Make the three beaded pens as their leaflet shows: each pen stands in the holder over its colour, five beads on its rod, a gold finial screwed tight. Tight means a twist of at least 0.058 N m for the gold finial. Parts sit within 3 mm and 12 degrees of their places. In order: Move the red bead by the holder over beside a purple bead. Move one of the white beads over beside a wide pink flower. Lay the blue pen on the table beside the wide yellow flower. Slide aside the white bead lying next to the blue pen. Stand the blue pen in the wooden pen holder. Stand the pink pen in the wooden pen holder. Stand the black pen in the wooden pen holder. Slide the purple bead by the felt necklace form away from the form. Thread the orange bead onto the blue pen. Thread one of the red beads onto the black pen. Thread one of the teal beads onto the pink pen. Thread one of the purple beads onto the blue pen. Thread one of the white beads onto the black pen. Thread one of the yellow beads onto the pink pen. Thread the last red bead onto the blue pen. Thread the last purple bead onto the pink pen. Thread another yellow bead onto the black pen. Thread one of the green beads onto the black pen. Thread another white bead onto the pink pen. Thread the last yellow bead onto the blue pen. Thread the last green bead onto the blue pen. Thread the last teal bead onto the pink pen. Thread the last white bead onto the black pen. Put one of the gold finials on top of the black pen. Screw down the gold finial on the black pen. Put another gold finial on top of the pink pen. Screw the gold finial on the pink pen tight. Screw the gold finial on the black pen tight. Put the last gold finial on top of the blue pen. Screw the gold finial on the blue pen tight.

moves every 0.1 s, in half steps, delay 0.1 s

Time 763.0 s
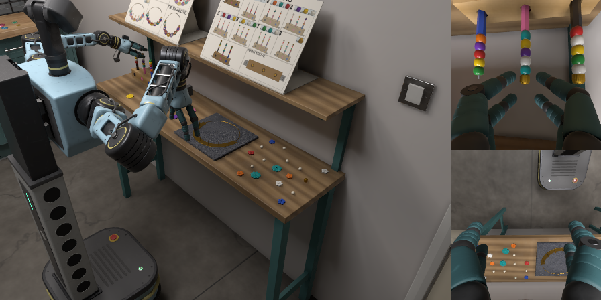C536 R463659503500600500433500574111t519434631i519566631m481566631r481434631e443632435 L393685721568549554438500578026t518521631i519479631m481479631r481521631e298649641

L502492498502428498500
L504490502504416498500e555498528
L503490506504406498500t500497500i500504500m500503500r500497500
L503490506506422499500t500496500i500505500m500504500r500496500
L500492502504450498500t500496500i500505500m500504500r500496500
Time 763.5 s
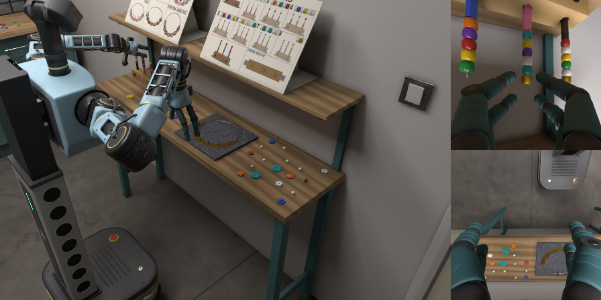C536 R463659503500600500433500574111t519434631i519566631m481566631r481434631e443632435 L393685721536549579409500542025t518520631i519480631m481480631r481520631e305649644

Lt500496500i500506500m500504500r500496500
Lt500496500i500505500m500504500r500496500
Lt500496500i500505500m500504500r500496500
Lt500496500i500504500m500504500r500496500
Lt500501500i500501499m500504500r500496500
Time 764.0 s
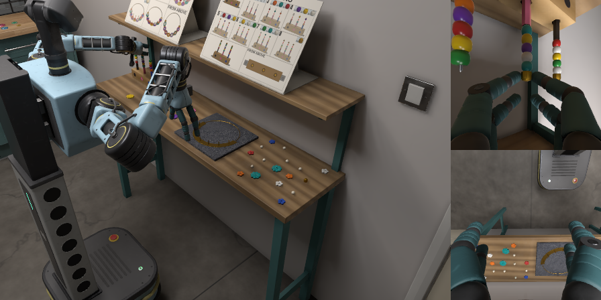C536 R463659503500600500433500574111t519434631i519566631m481566631r481434631e443632434 L393684722519547586402500521012t518514631i519487632m481486631r481514631e312649647

Lt500498499i500506498m500503499r500497499
Lt500494497i500511495m500507497r500493497
L498500498500502500500t500491496i500514494m500510495r500490495
L496500498500528500500
L494502495500562500500t500491497
